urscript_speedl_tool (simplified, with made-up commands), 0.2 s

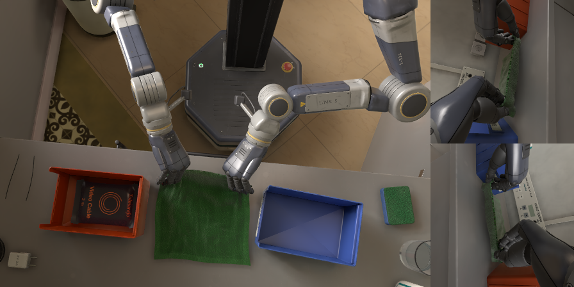R -116 1012 109, -26 83 -50, 68 -21 -71, 0, tips 17 39 126, 22 53 126, 4 49 126, -12 47 122, -28 49 110. L 64 1014 90, 16 83 -53, 80 21 57, 0, tips 15 -40 125, 21 -53 126, 4 -52 126, -12 -47 122, -27 -49 109. Camera 1067, 0 98 19, 100 0 0

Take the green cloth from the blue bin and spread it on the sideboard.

right: speedl(in_tool([0.096, -0.076, 0.026, 0.15, 0.02, 0.13]), a=5)
right: rq_move(255)
right: set_thumb([0.000, 0.000, 0.000])
right: set_index([0.000, 0.000, 0.000])
right: set_middle([0.000, 0.000, 0.000])
right: set_ring([0.000, 0.000, 0.000])
right: set_little([0.000, 0.000, 0.000])
left: speedl(in_tool([0.093, 0.074, 0.023, -0.14, 0.05, -0.09]), a=5)
left: rq_move(255)
left: set_thumb([0.000, 0.000, 0.000])
left: set_index([0.000, 0.000, 0.000])
left: set_middle([0.000, 0.000, 0.000])
left: set_ring([0.000, 0.000, 0.000])
left: set_little([0.000, 0.000, 0.000])
